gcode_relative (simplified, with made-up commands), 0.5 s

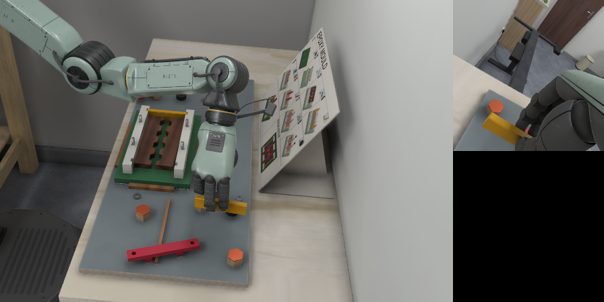R 714 -380 125, 1 -1 -100, -20 -98 0, 7, tips 19 42 149, 31 67 150, 8 69 150, -14 50 69. Base. Camera 681 -1146 892, 4 77 -64, 100 0 7

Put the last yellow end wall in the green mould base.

G91 G1 X-10.1 Y12.9 Z8.5 A-0.2 B-0.1 C0.5 S0.0
M100 (ring) 0.0 1.8 -0.5
